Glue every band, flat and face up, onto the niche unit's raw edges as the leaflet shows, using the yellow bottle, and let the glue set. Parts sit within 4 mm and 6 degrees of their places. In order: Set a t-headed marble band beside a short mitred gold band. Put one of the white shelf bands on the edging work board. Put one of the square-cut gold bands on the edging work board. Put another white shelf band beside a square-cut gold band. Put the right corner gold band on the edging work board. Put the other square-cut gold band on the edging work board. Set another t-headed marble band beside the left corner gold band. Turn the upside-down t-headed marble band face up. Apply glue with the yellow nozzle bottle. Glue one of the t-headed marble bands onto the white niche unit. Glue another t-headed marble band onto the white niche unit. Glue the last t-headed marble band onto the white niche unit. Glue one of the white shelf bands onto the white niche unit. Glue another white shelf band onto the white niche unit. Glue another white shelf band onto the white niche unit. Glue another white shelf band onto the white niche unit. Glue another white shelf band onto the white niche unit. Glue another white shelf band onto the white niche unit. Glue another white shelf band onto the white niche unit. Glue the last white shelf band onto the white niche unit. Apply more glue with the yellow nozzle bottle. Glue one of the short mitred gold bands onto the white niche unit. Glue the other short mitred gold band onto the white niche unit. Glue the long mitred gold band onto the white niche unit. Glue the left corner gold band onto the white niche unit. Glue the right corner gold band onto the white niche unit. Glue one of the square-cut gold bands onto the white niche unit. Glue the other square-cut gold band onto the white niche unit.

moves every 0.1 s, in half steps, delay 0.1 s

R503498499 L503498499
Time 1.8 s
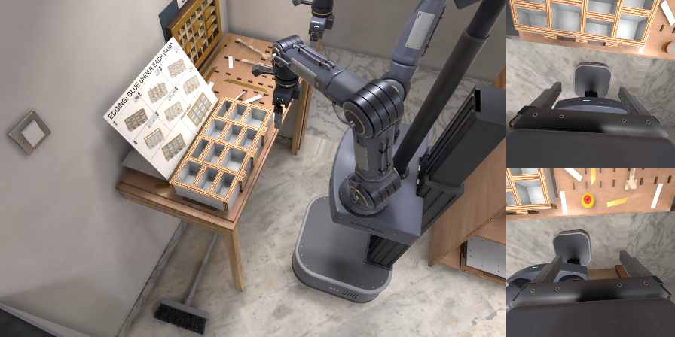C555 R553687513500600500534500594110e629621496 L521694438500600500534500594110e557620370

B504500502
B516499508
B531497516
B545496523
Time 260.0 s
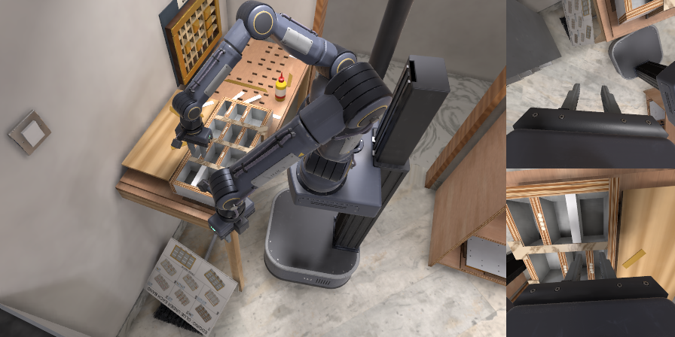C555 R448733432500600500406500535031e500634472 L484707343500600501573499569039e544603362

R502498613500496500500
R499498614500496500500
R499498614500496500500
R500500616500496500500
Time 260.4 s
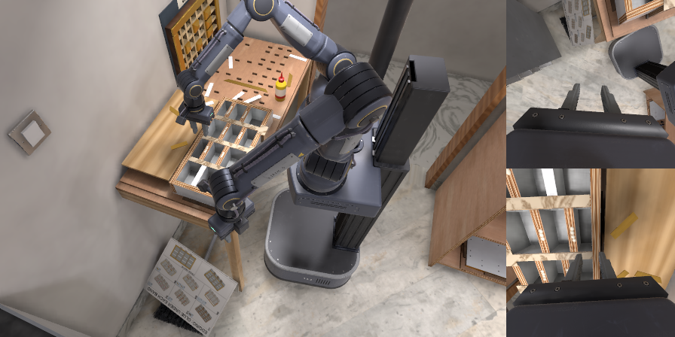C555 R448733456500600500405500532031e502629487 L484707343500600501573499569039e544603362

R502498613500496500500
R500498612500496500500
R500498612500496500500
R499500614502496501500
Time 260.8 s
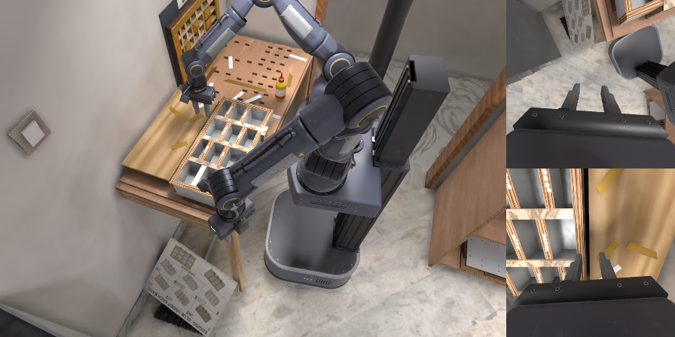C555 R448733480500600500404500529031e506627501 L484707343500600501573499569039e544603362

R500498612502496501500
R499498614500496500500
R499498614500496500500
R500500612500496500500
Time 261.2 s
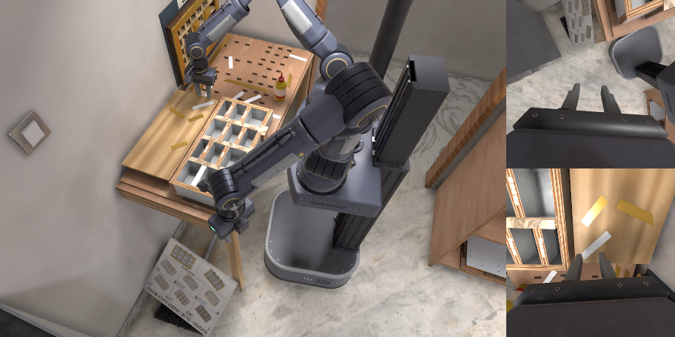C555 R448733503500600500403500526031e510628514 L484707343500600501573499569039e544603362

R501500615
R502504613500496500500
R502510608
R500534597502496501500
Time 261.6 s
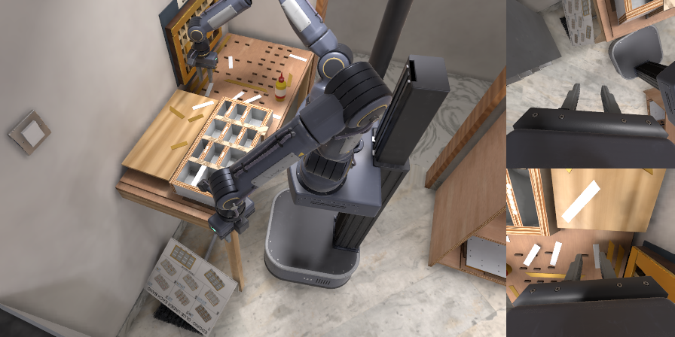C555 R447734530500600500403500523031e513632527 L484707343500600501573499569039e544603362

R499554579502496501500
R499560546
R502552521
R502530505
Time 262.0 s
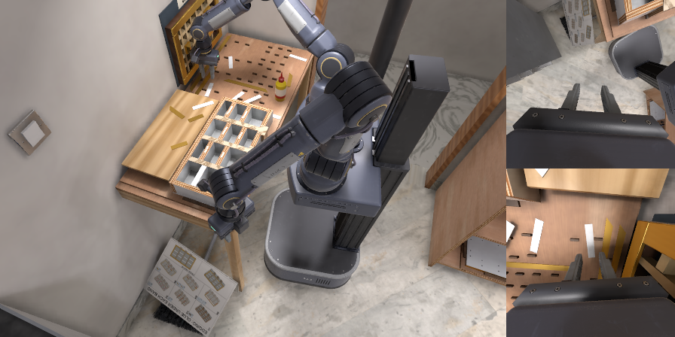C555 R447746541500600500402500521031e510641532 L484707343500600501573499569039e544603362

R502510501
hold
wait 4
R503498499
hold
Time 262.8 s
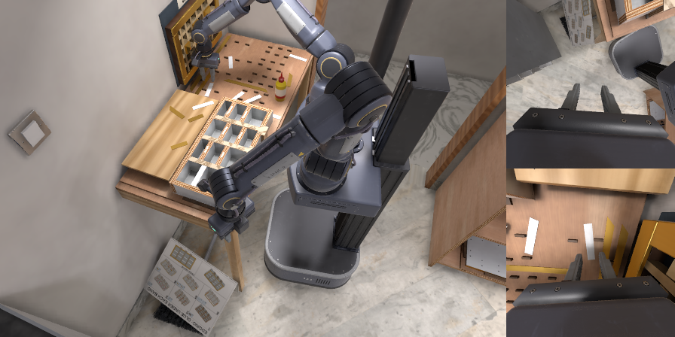C555 R447747541500600500402500521031e510642532 L484707343500600501573499569039e544603362

R501498498
hold
hold
R503522499
R501546498
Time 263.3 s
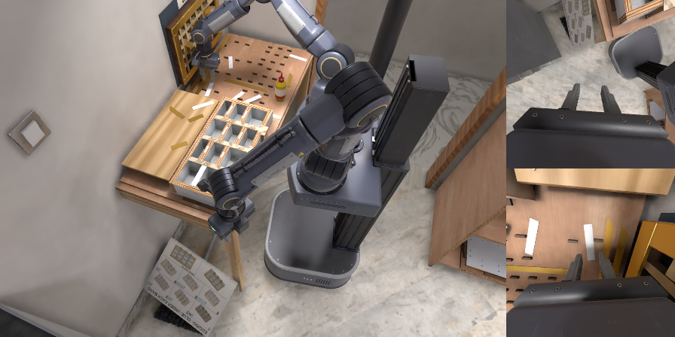C555 R447747541500600500402500521031e510642532 L484707343500600501573499569039e544603362

R501552498
R501542498
R503526499
R502514501
